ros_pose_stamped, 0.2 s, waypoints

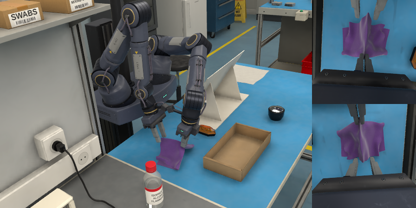R 343 -188 81, 29 3 -96, 10 -99 0, 34. L 456 -174 80, -23 -2 -97, -10 99 0, 3. Base. Camera 1130 -1091 880, -59 66 -47, 78 63 -8
right_pose: {position: {x: 0.3427, y: -0.1883, z: 0.0810}, orientation: {x: -0.988, y: -0.050, z: -0.146, w: 0.009}}
right_gripper: {position: 0.0342}
left_pose: {position: {x: 0.4561, y: -0.1742, z: 0.0801}, orientation: {x: 0.051, y: -0.992, z: 0.005, w: 0.118}}
left_gripper: {position: 0.0030}
base: {forward: 0.0000, left: 0.0000, turn_left: 0.000}

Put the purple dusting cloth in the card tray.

right_pose: {position: {x: 0.3440, y: -0.1888, z: 0.0768}, orientation: {x: -0.988, y: -0.050, z: -0.146, w: 0.009}}
right_gripper: {position: 0.0542}
left_pose: {position: {x: 0.4561, y: -0.1742, z: 0.0801}, orientation: {x: 0.051, y: -0.992, z: 0.006, w: 0.118}}
left_gripper: {position: 0.0003}
base: {forward: 0.0002, left: 0.0001, turn_left: 0.000}
